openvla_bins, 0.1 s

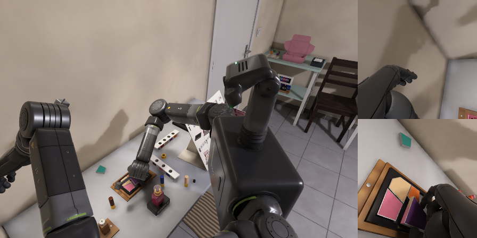R -199 302 1047, 19 70 69, -61 -47 64, 22, tips 16 21 106, 17 72 107, 6 45 63, -10 43 56, -22 42 51. L -367 154 527, -2 82 58, 100 -1 4, 96, tips 15 12 123, 21 -106 124, 4 -106 125, -13 -107 122, -28 -104 102. Base. Camera 1732, 1 -81 -58

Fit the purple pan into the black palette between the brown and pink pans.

128 130 129 128 129 127 19 128 128 128 128 128 128 128 128 128 128 128 128 128 128 128 128 128 128 128 128 128 255 128 128 128 128 128 128 128 128 128 128 128 128 128 128 128 128 128 128
